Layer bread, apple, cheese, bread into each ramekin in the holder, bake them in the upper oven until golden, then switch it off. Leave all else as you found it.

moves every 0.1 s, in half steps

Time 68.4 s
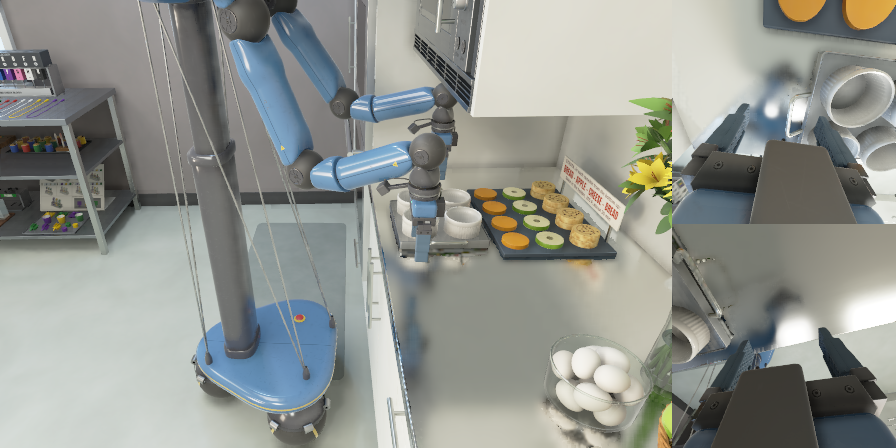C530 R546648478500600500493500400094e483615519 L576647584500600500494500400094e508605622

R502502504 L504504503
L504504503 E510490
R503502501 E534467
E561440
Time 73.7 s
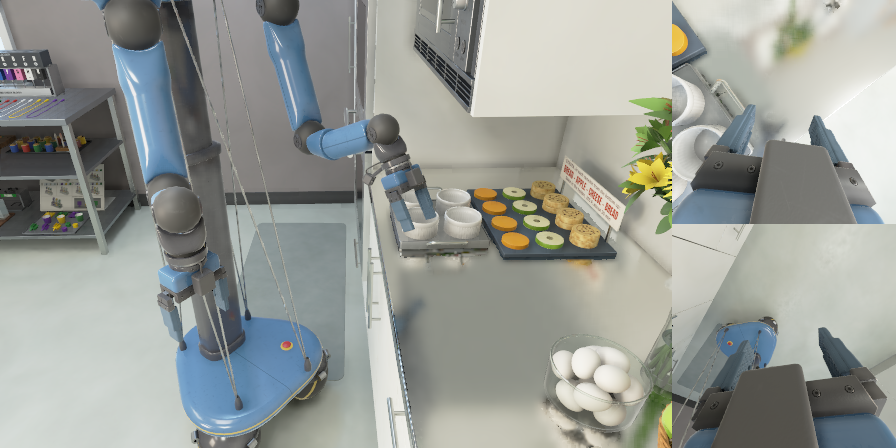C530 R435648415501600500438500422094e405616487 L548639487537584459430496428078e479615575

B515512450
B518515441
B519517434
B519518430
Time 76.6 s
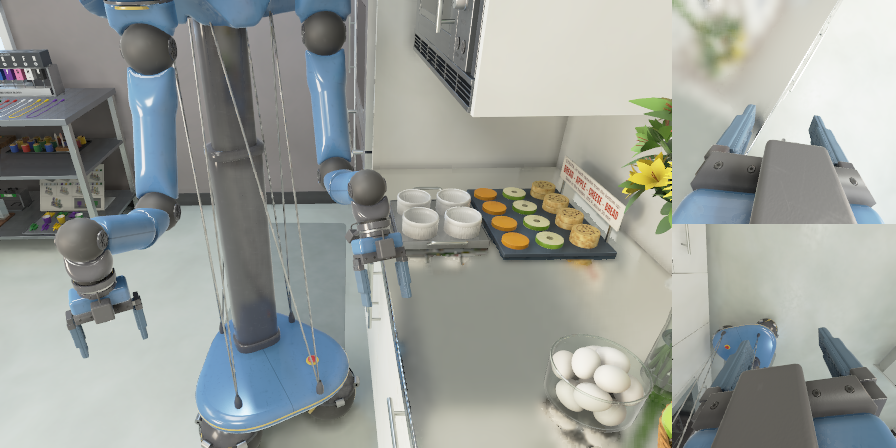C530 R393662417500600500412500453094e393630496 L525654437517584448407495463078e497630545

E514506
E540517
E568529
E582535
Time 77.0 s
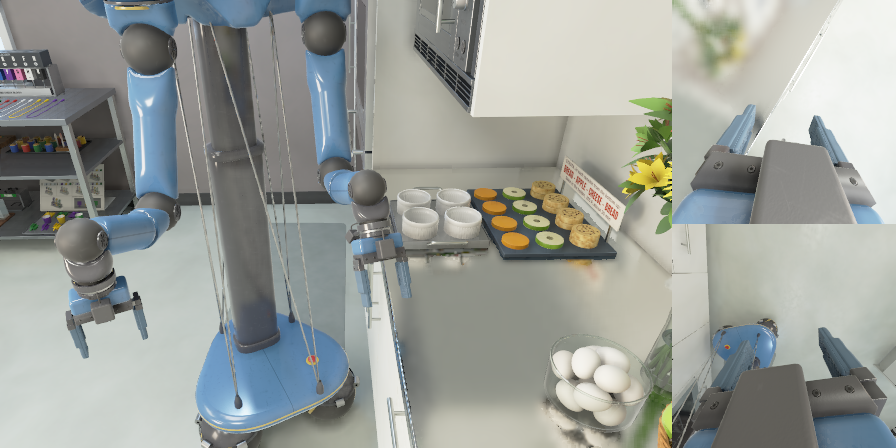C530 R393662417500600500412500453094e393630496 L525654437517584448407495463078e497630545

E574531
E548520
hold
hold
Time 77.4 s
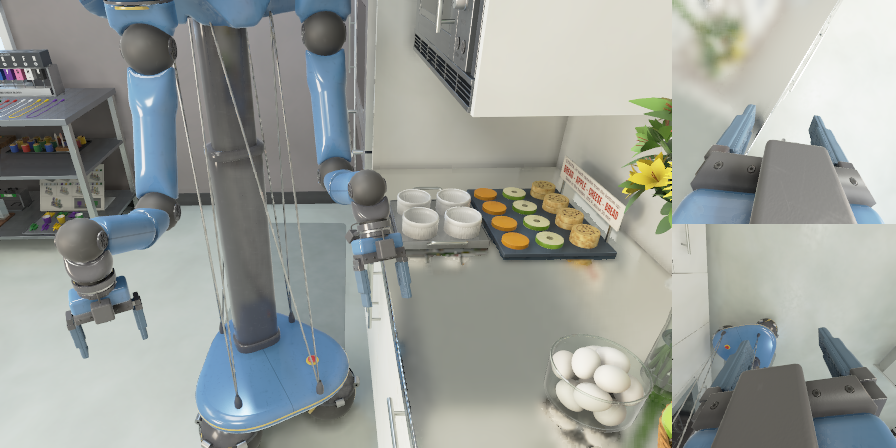C530 R393662417500600500412500453094e393631496 L525654437517584448407495463078e497630545

hold
hold
hold
hold
L510502512501498502500
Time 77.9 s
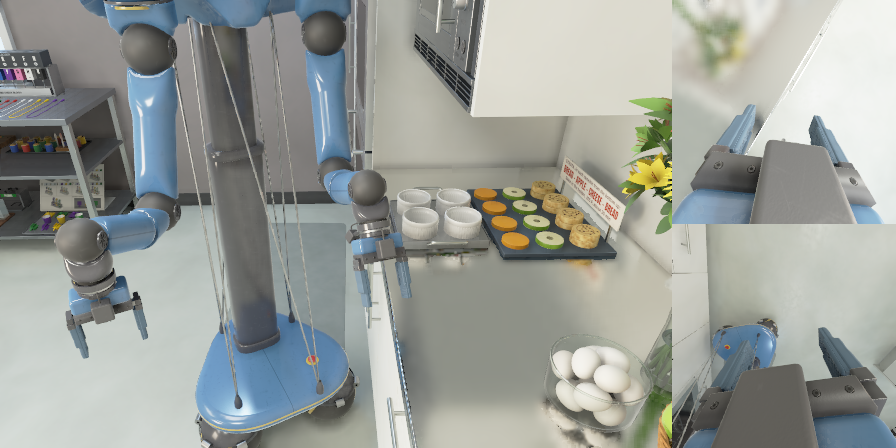C530 R393662417500600500412500453094e393631496 L525654437517584448407495462078e497630545

L526502525503494500500
L551502543506490501500
L572504560510484502500
L588504570511480504500
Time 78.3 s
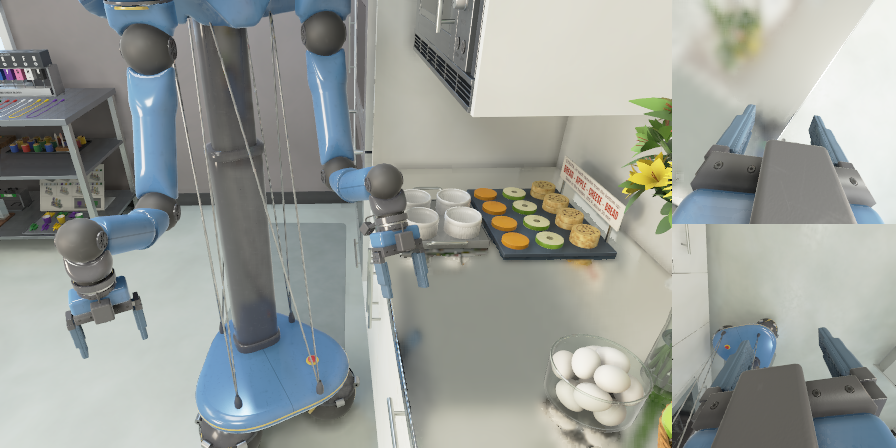C530 R393662417500600500412500453094e393631496 L538654447520587455412496454078e499630548

L595504578510480502500
L594504580510478502500
L593502582510478502500
L593502582508478504500
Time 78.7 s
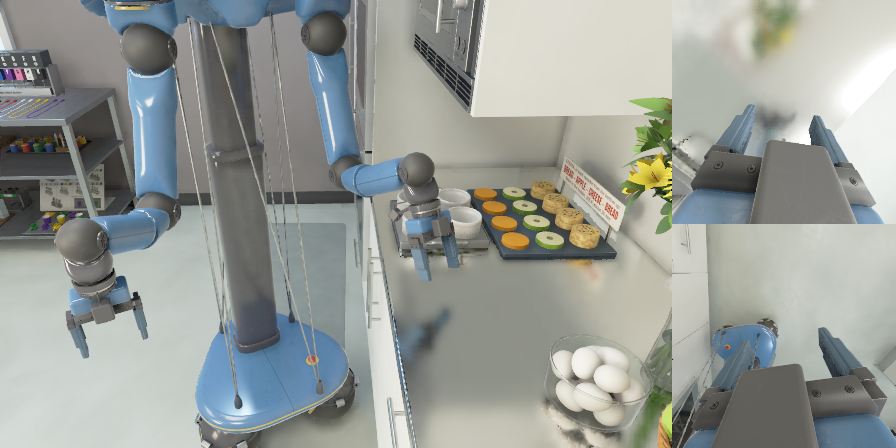C530 R393662417500600500412500453094e393631496 L559654464524590464420498440078e504631552

L591502583508476504500
L591502583508476504500
L591502586507476502500
L588502585507476502500
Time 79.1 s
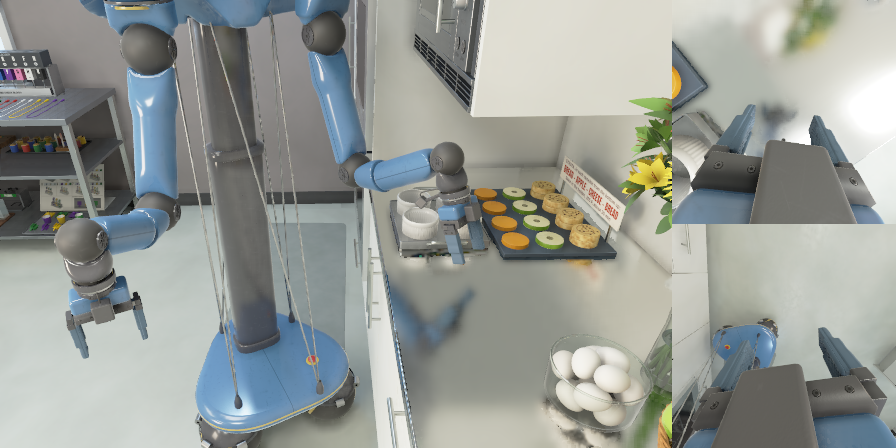C530 R393662417500600500412500453094e393631496 L579655482527593474432499426078e510631555

L585500588505476503500
L585498588504476502500
L585498591504476502500
L583500592503476503500
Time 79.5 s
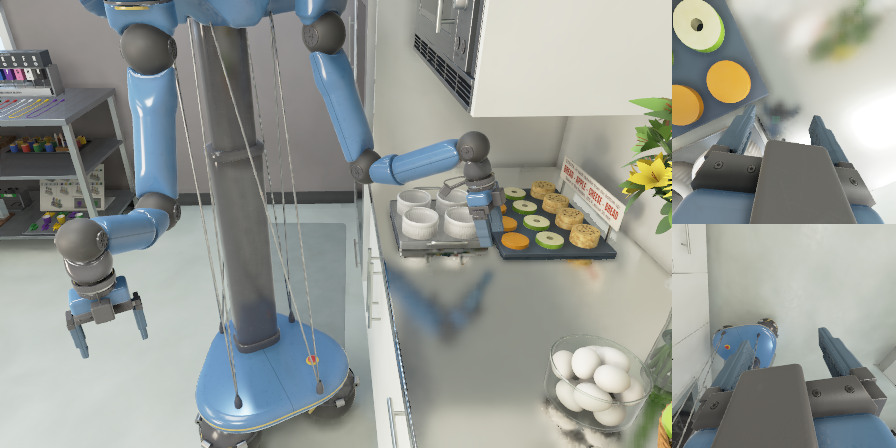C530 R393662417500600500412500453094e393631496 L598655501529594481446500416078e518629558

L580498592503476503500
L579496593501476502500
L579496593501478502500
L577496594501478502500
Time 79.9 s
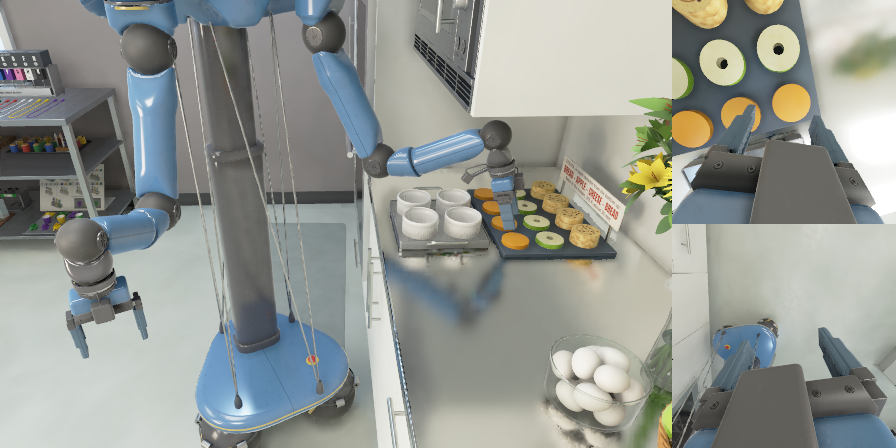C530 R393662417500600500412500453094e393631496 L616654521529595487462499408078e527627562

L576496593500478500500
L575496594499478498500
L573496598499480498500
L574496600500480497500
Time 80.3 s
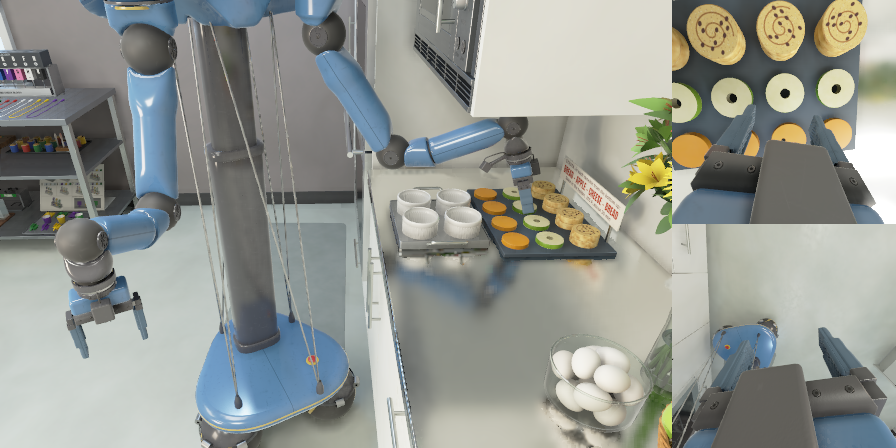C530 R393662417500600500412500453094e393631496 L633653542531595491477498403078e537622567

L573496598499480496500
L570496598499482496500
L568498599499482496500
L568502602499482493500
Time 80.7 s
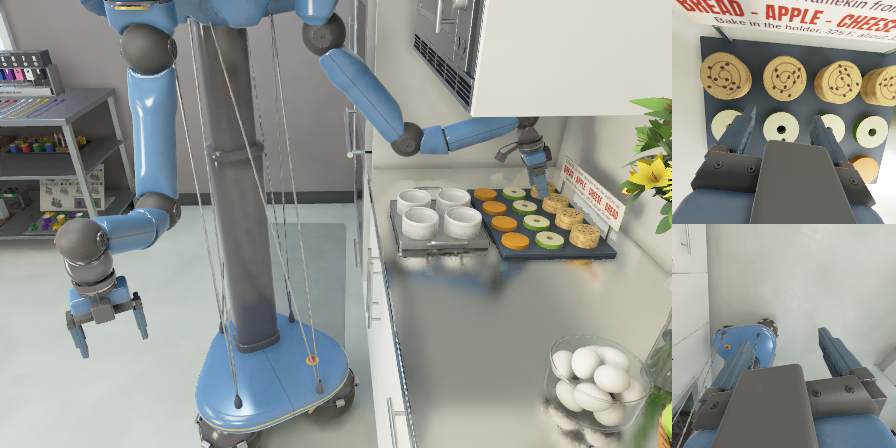C530 R393662417500600500412500453094e393631496 L647652561534594495489498401078e547616574

L564504600501484492500
L555504589502486493500
L545504574502490493500
L529502551502494493500
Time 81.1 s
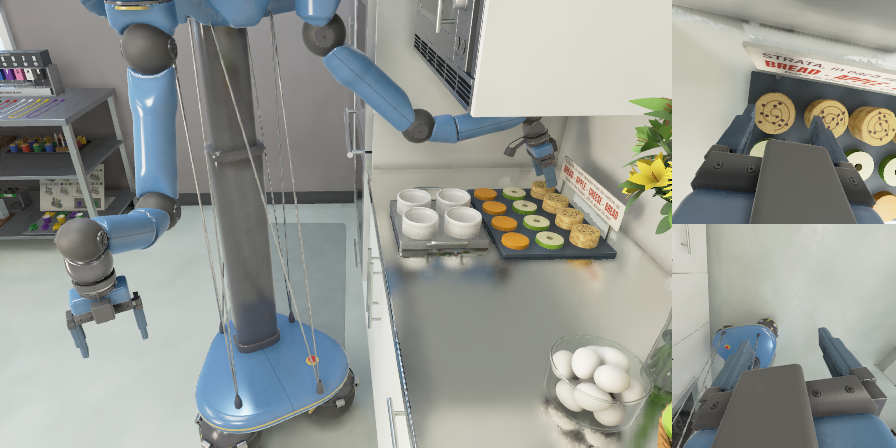C530 R393662417500600500412500453094e393630496 L660653581540592499500499400078e555608582

L515502531502496496500
L507502515
hold
hold
hold
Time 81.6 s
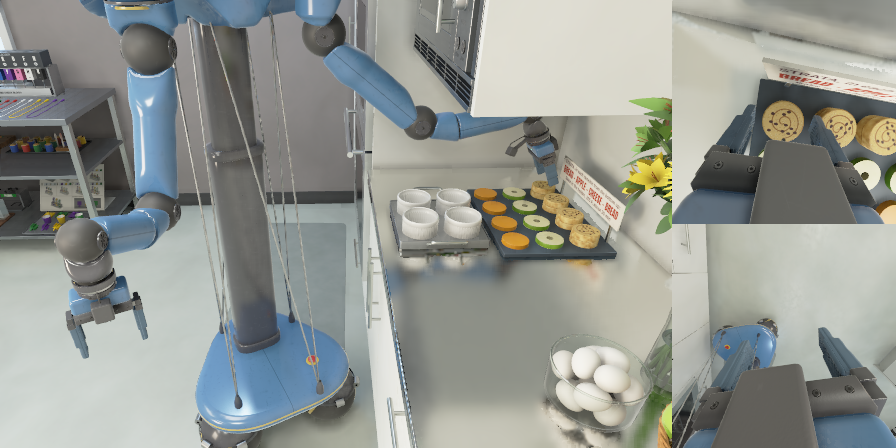C530 R393662417500600500412500453094e393631496 L662653584541591501501500400078e557606583

hold
L494500502
L493498504
L491498505
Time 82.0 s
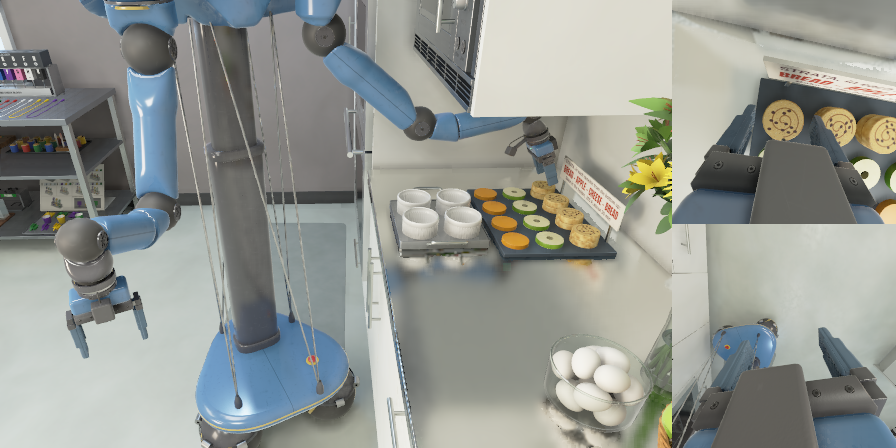C530 R393662417500600500412500453094e393631496 L661653584541591501501500400078e556607583

hold
hold
hold
L500518500
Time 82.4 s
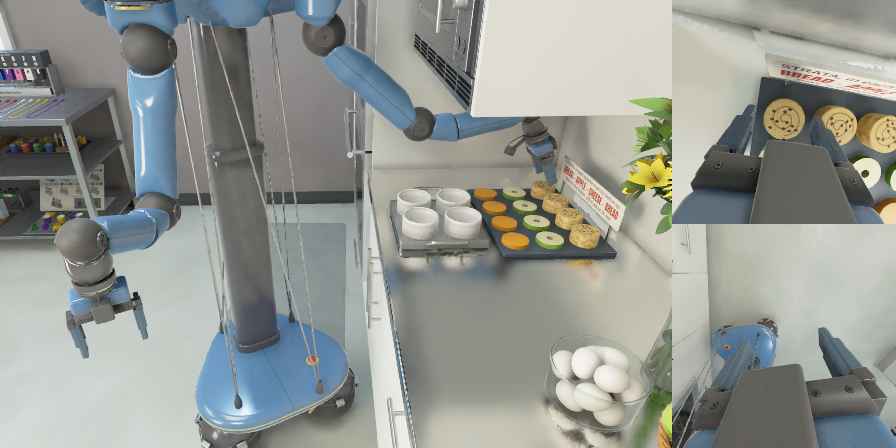C530 R393662417500600500412500453094e393631496 L661653584541591501501500400078e556607583

L500534497
L497538497
L497532500
L497518503
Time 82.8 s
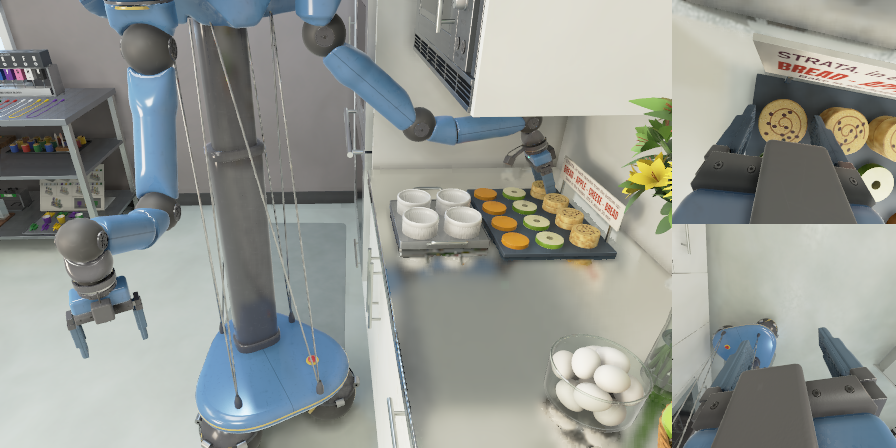C530 R393662417500600500412500453094e393631496 L661661584540591501501500400078e556608583

hold
L497500503
L497500503500500500483
hold
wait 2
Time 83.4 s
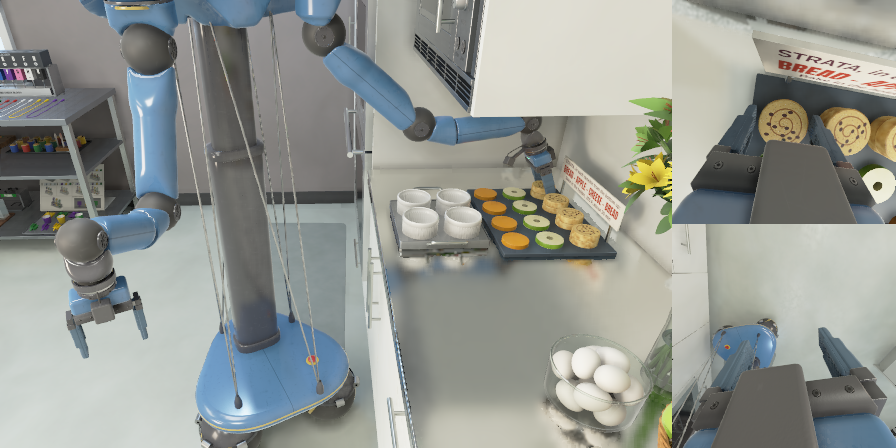C530 R393662417500600500412500453094e393631496 L661661584541591501501500400068e556608583

hold
hold
hold
hold
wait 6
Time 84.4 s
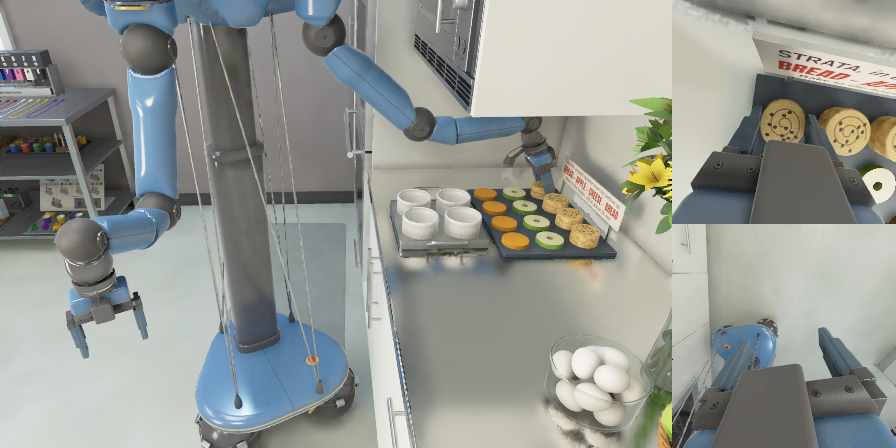C530 R393662417500600500412500453094e393631496 L662661584541591501501500400061e556607583

L496490501
L492472499
L476462493
L452462485
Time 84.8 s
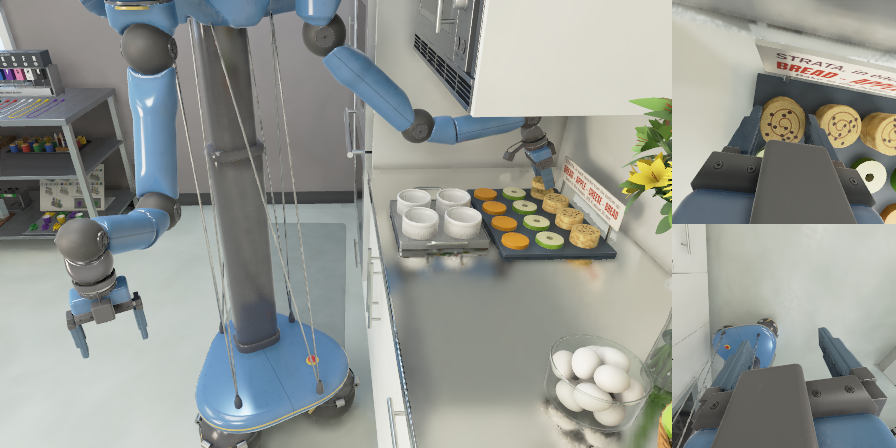C530 R393662417500600500412500453094e393630496 L659656583541591501501500400061e554609582

L427468477
L409474471
L401478467
L397484466
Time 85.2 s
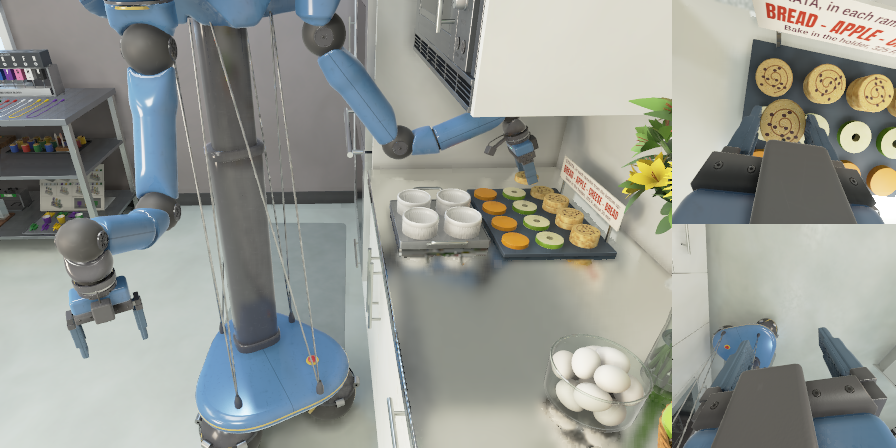C530 R393662417500600500411500453094e393631496 L641649576541591501501500400061e540621579

L394488465
L394492465
L394494465
L393498464
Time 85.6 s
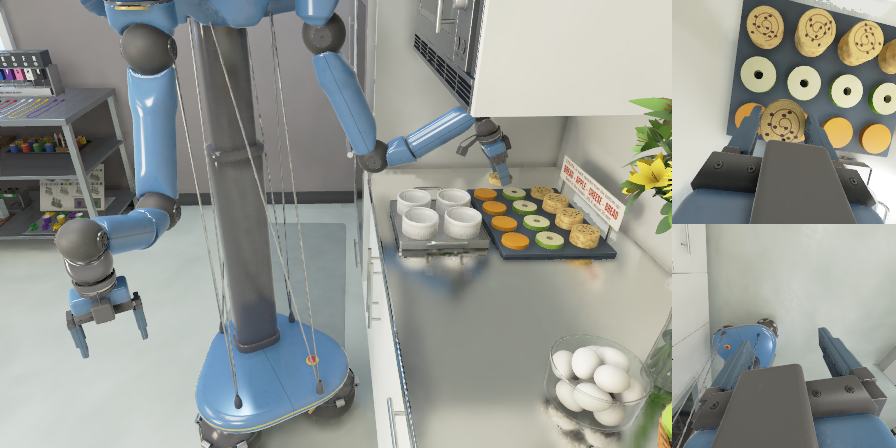C530 R393662417500600500412500453094e393631496 L619646568541591501501500400061e522630577

L394500465
L395504467
L402510469
L412514471
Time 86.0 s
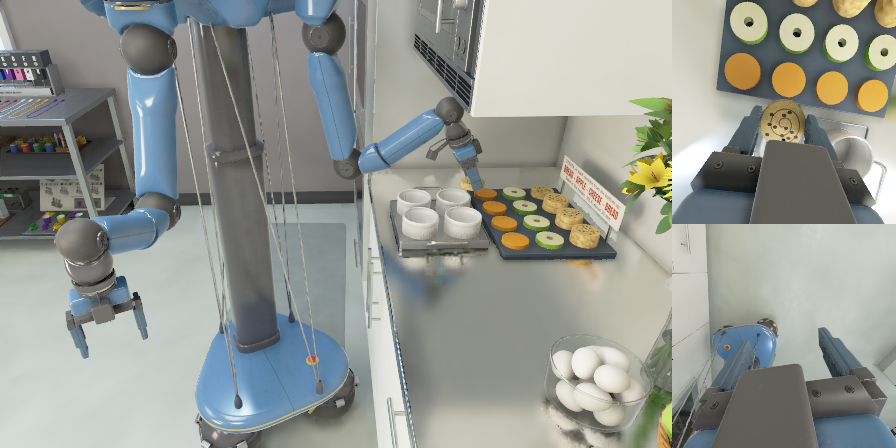C530 R393662417500600500412500453094e393631496 L596647560541591501501500400061e504635576

L432520481
L457526489
L479524497
L493514501
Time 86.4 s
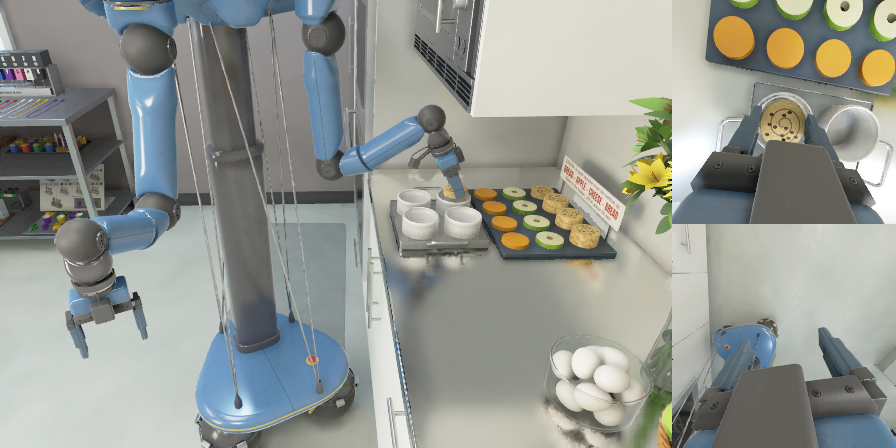C530 R393662417500600500412500453094e393631496 L586651556541591501501500400061e493637578

hold
L500502503
hold
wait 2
L501502504
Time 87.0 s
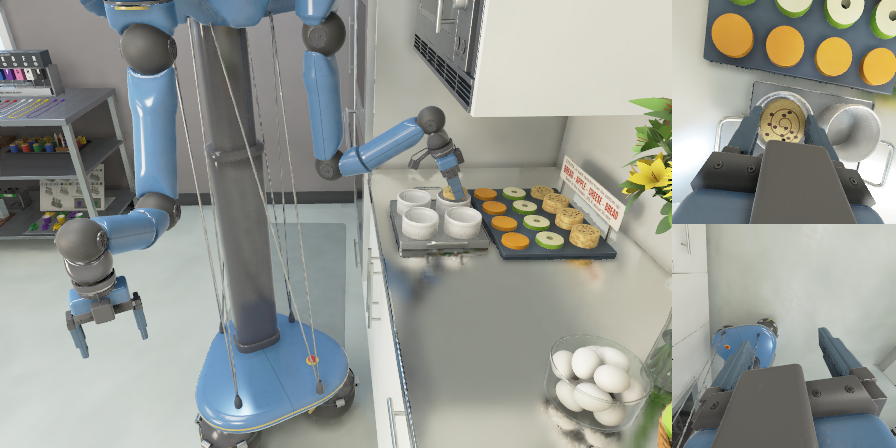C530 R393662417500600500412500453094e393631496 L586651556541591501501500400061e493637578

hold
L499502506
hold
hold
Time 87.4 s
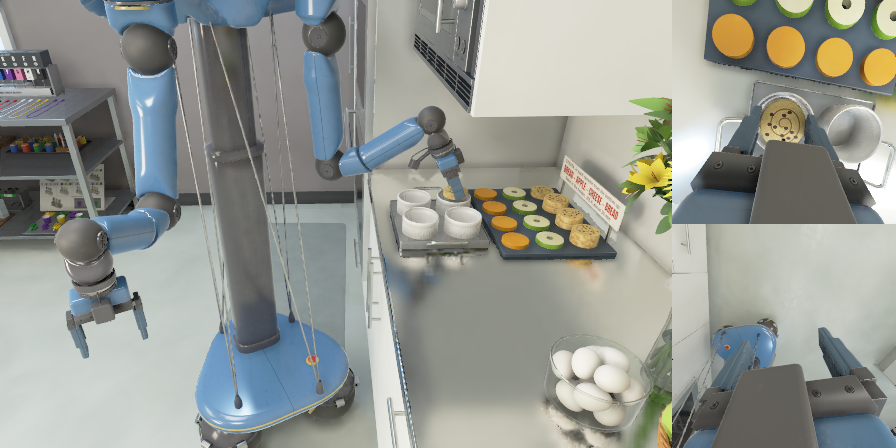C530 R393662417500600500412500453094e393631496 L586651556541591501501500400061e493637578

L497500500
L496502498500500500517
L497502500
hold
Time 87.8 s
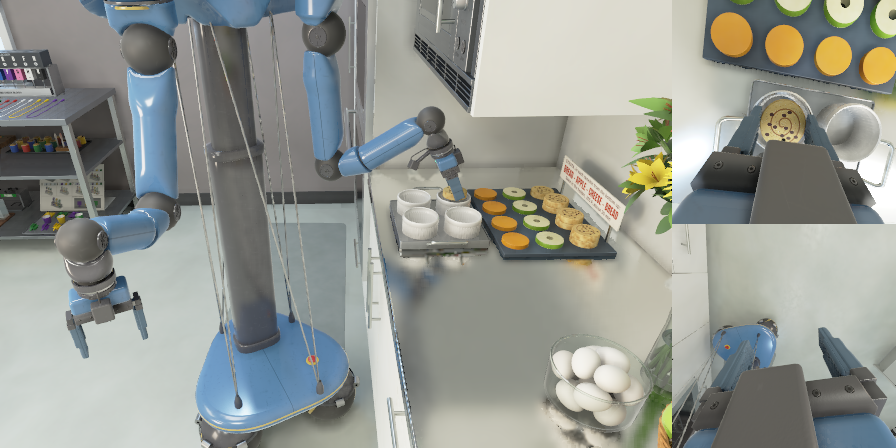C530 R393662417500600500412500453094e393631496 L586651556541591501501500400061e493637578

hold
hold
hold
L501498504
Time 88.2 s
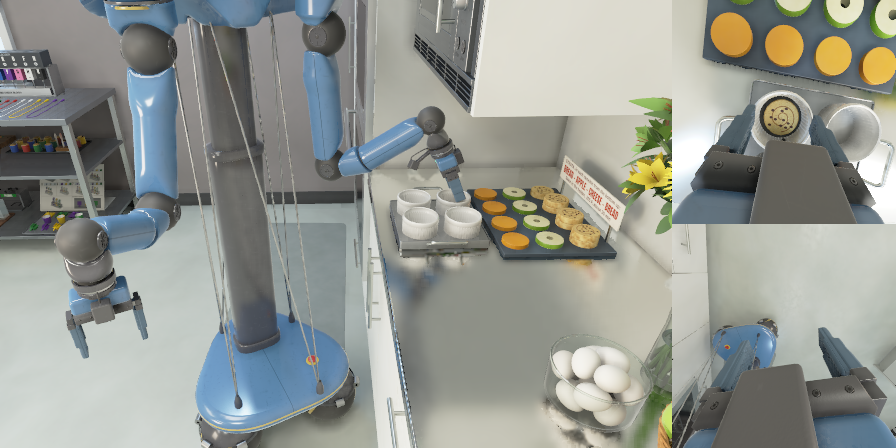C530 R393662417500600500412500453094e393630496 L586651556541591501501500400078e493637578

L505480503
L517460504
L542456507
L568466507
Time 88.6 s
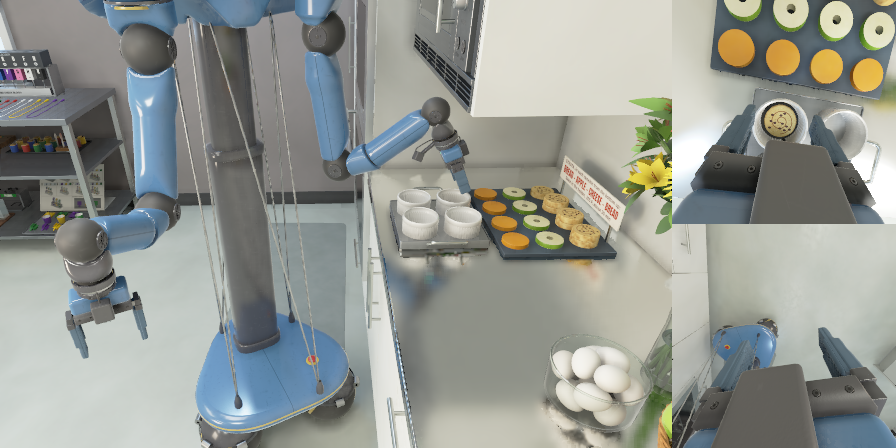C530 R393662417500600500412500453094e393630496 L590644556541591501501500400078e501636576

L592482508
L606496509
L610508511
L610514511
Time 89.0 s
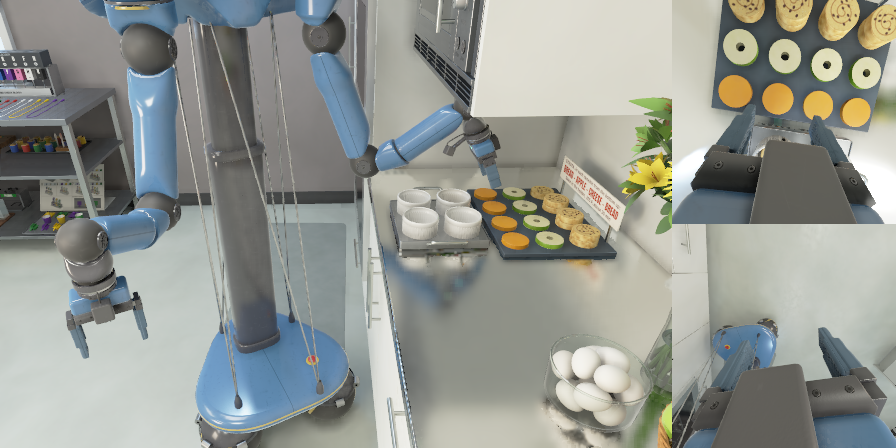C530 R393662417500600500412500453094e393631496 L612642557540592501501500400078e520631573

L609516509499500498500
L607518511
L607522511
L609524509
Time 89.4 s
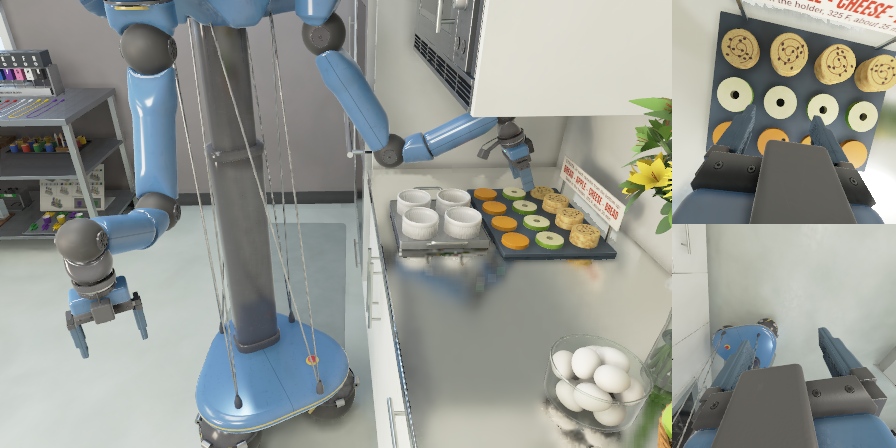C530 R393662417500600500412500453094e393631496 L636646559540592500501500400078e538622573

L607526508
L603526509
L583520510
L556514508
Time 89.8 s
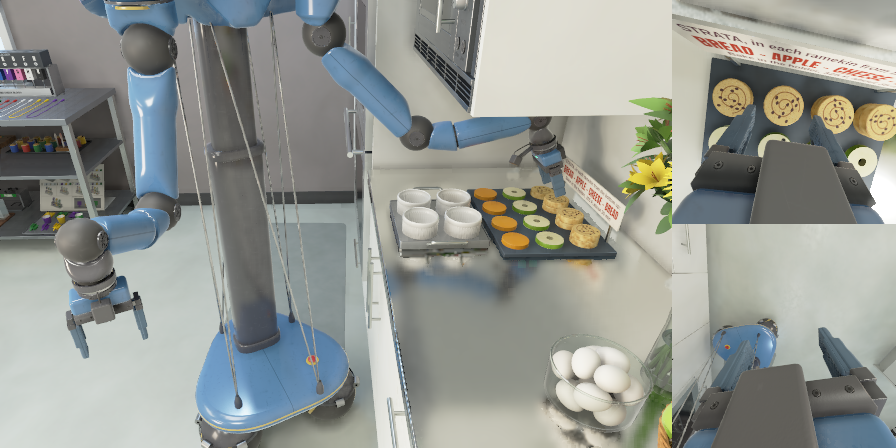C530 R393662417500600500412500453094e393631496 L659651561540592500501500400078e554609573

L527508504
hold
hold
hold
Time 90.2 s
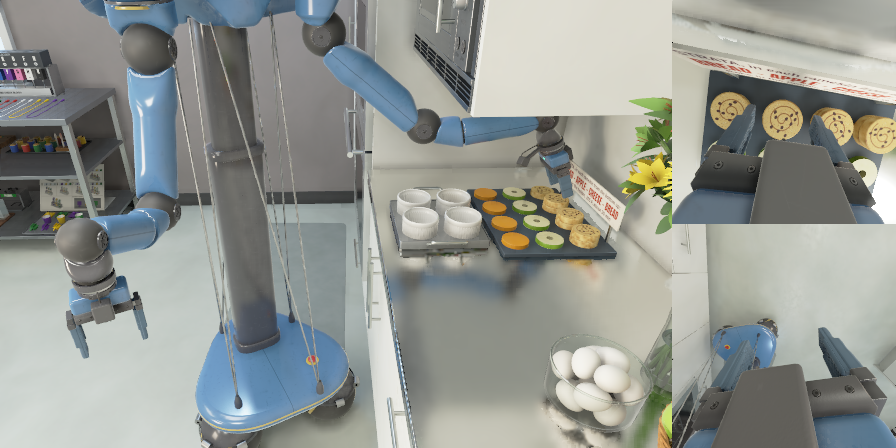C530 R393662417500600500412500453094e393631496 L662652561541591500501500400078e557605573

hold
L497502503
L497502503
L496502501
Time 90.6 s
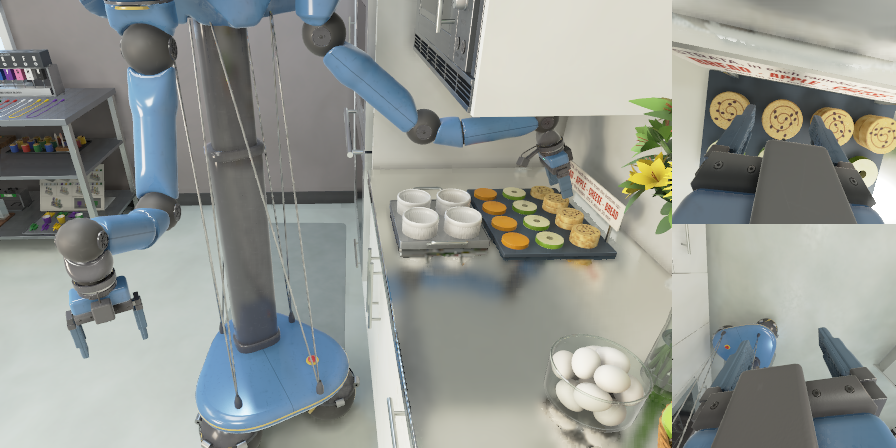C530 R393662417500600500412500453094e393631496 L662652561541591500501500400078e557606573

hold
hold
hold
L497520503
L497538503
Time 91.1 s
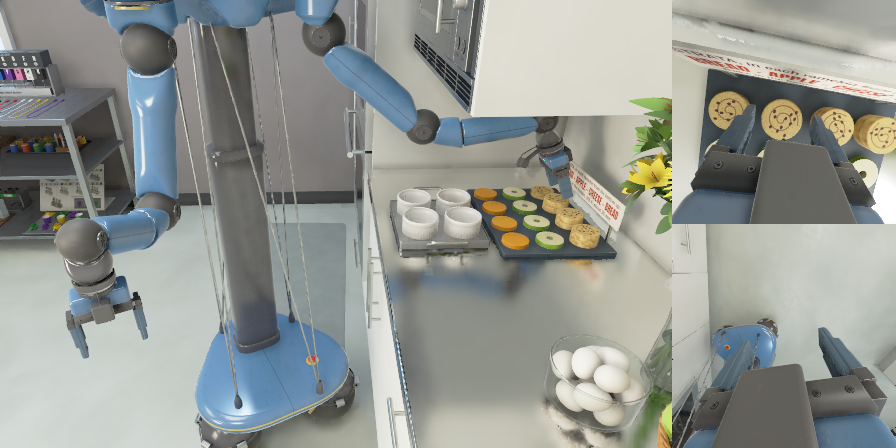C530 R393662417500600500412500453094e393630496 L662654561541591500501500400078e557606572

L497542503
L497532503
L497518503
hold
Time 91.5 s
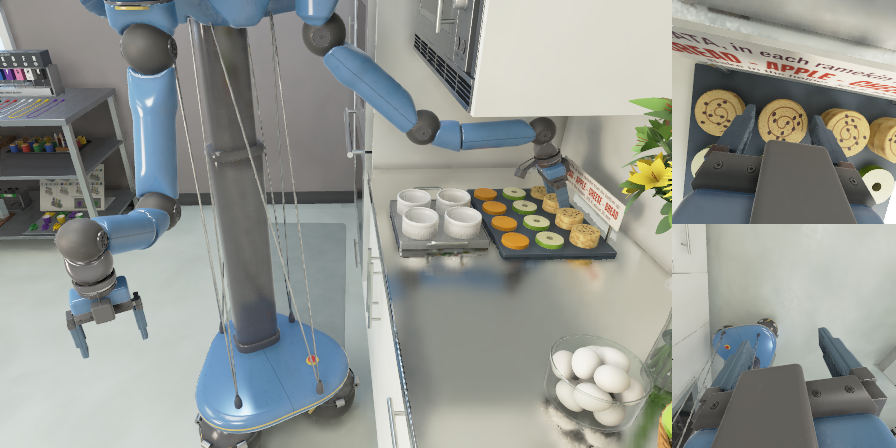C530 R393662417500600500412500453094e393631496 L662661561541591500501500400078e557606572

hold
L495500504500500500483
hold
hold
hold
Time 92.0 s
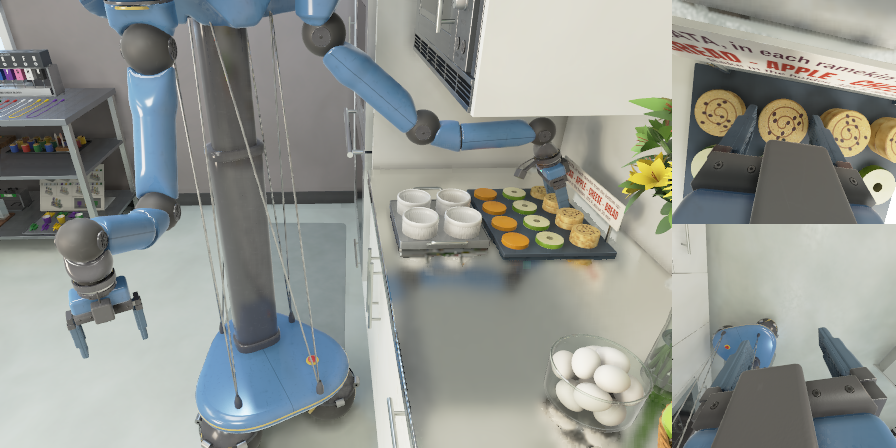C530 R393662417500600500412500453094e393631496 L662661561541591500501500400067e557606572

hold
hold
hold
hold
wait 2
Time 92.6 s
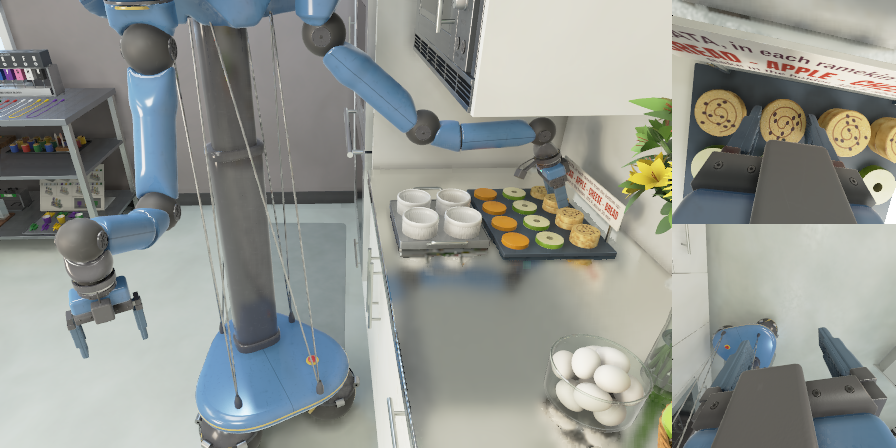C530 R393662417500600500412500453094e393631496 L662661561541591500501500400062e557606572

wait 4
L497496503
L493480501
L485462497
L461456488
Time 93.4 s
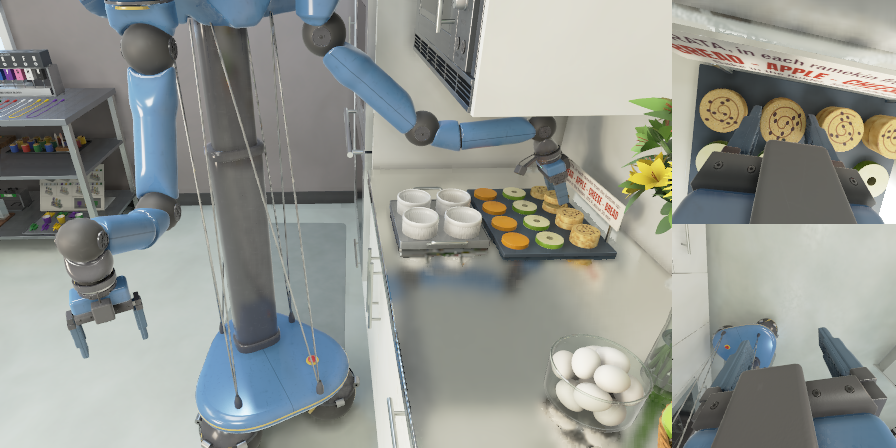C530 R393662417500600500412500453094e393631496 L661657560541591500501500400062e556607572

L435458478
L413470470
L401482465
L395492460
